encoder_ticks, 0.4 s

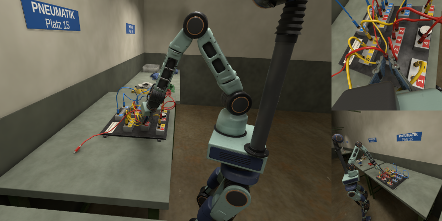R joints -25 29 -15 131 -103 25 152, 523 -52 964, 50 -43 -75, -65 -76 0, 12. Torso joints 416. Base. Camera 22 830 1445, 35 -86 -38, -92 -40 4
1768,2383,1875,3535,879,2333,3776,12,416,0,0,2048

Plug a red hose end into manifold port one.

1766,2378,1875,3538,875,2340,3781,28,417,0,0,2048
